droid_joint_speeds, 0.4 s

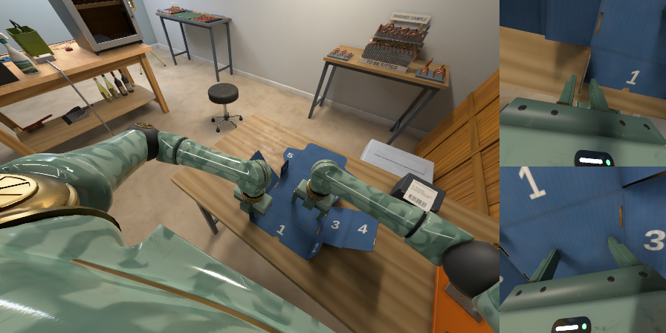R joints 66 12 -88 78 91 -96 107, 455 -26 15, 0 0 -100, -18 -98 0, 90. L joints 63 39 -91 119 89 -101 105, 341 139 47, 0 0 -100, -13 -99 0, 25. Torso joints 362. Base. Camera 122 36 592, 56 29 -78, 46 -89 0

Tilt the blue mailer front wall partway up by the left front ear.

[0.00, 0.00, 0.00, -0.01, 0.00, 0.00, 0.00, 0.18, 0.00, 0.00, 0.00, 0.00, -0.01, 0.00, 0.01, 0.84, -0.001, 0.000, 0.000, 0.000]
